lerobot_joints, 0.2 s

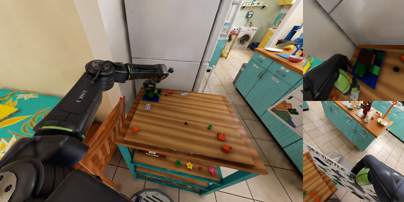R joints 134 52 -87 46 -104 113 -128, 478 -504 1289, 7 41 -91, 54 -78 -32, 0, tips 14 40 125, 18 53 126, 4 53 125, -13 51 122, -27 51 109. L joints 100 25 -115 64 71 -83 105, 642 268 927, 0 0 -100, -46 -89 0, 15, tips 17 -26 106, 17 -69 108, 6 -43 74, -10 -40 66, -22 -39 59. Torso joints 384. Base. Head 24 41. Camera 101 31 1360, 69 30 -66, 40 -92 0
{"right_j1.pos": 133.8, "right_j2.pos": 51.9, "right_j3.pos": -86.6, "right_j4.pos": 46.0, "right_j5.pos": -103.6, "right_j6.pos": 112.5, "right_j7.pos": -128.1, "right_grip.pos": 0, "right_thumb_x.pos": 14.4, "right_thumb_y.pos": 39.9, "right_thumb_z.pos": 124.5, "right_index_x.pos": 18.3, "right_index_y.pos": 53.1, "right_index_z.pos": 125.6, "right_middle_x.pos": 4.2, "right_middle_y.pos": 52.9, "right_middle_z.pos": 125.2, "right_ring_x.pos": -13.3, "right_ring_y.pos": 50.8, "right_ring_z.pos": 121.6, "right_little_x.pos": -26.8, "right_little_y.pos": 50.7, "right_little_z.pos": 108.8, "left_j1.pos": 100.5, "left_j2.pos": 24.7, "left_j3.pos": -114.6, "left_j4.pos": 64.3, "left_j5.pos": 70.9, "left_j6.pos": -83.4, "left_j7.pos": 104.7, "left_grip.pos": 16, "left_thumb_x.pos": 17.2, "left_thumb_y.pos": -25.8, "left_thumb_z.pos": 106.4, "left_index_x.pos": 17.1, "left_index_y.pos": -68.5, "left_index_z.pos": 108.0, "left_middle_x.pos": 6.0, "left_middle_y.pos": -43.5, "left_middle_z.pos": 74.1, "left_ring_x.pos": -9.9, "left_ring_y.pos": -40.2, "left_ring_z.pos": 66.3, "left_little_x.pos": -21.6, "left_little_y.pos": -39.4, "left_little_z.pos": 59.3, "t1.pos": 383.7, "forward.pos": 0.0, "left.pos": 0.0, "turn_left.pos": 0.0, "pan.pos": 23.5, "tilt.pos": 41.3}

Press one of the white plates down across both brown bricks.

{"right_j1.pos": 133.9, "right_j2.pos": 51.8, "right_j3.pos": -86.6, "right_j4.pos": 45.8, "right_j5.pos": -103.6, "right_j6.pos": 112.6, "right_j7.pos": -128.2, "right_grip.pos": 0, "right_thumb_x.pos": 18.2, "right_thumb_y.pos": 59.9, "right_thumb_z.pos": 116.5, "right_index_x.pos": 19.3, "right_index_y.pos": 38.3, "right_index_z.pos": 119.5, "right_middle_x.pos": 4.4, "right_middle_y.pos": 50.0, "right_middle_z.pos": 123.8, "right_ring_x.pos": -12.9, "right_ring_y.pos": 49.4, "right_ring_z.pos": 120.8, "right_little_x.pos": -26.8, "right_little_y.pos": 50.6, "right_little_z.pos": 108.7, "left_j1.pos": 100.2, "left_j2.pos": 23.6, "left_j3.pos": -114.8, "left_j4.pos": 64.7, "left_j5.pos": 73.3, "left_j6.pos": -89.3, "left_j7.pos": 113.4, "left_grip.pos": 16, "left_thumb_x.pos": 17.1, "left_thumb_y.pos": -25.5, "left_thumb_z.pos": 106.3, "left_index_x.pos": 17.0, "left_index_y.pos": -68.6, "left_index_z.pos": 108.0, "left_middle_x.pos": 6.1, "left_middle_y.pos": -44.0, "left_middle_z.pos": 74.3, "left_ring_x.pos": -10.0, "left_ring_y.pos": -40.5, "left_ring_z.pos": 65.5, "left_little_x.pos": -21.3, "left_little_y.pos": -39.3, "left_little_z.pos": 58.5, "t1.pos": 383.7, "forward.pos": 0.1, "left.pos": 0.0, "turn_left.pos": 0.0, "pan.pos": 23.5, "tilt.pos": 41.3}
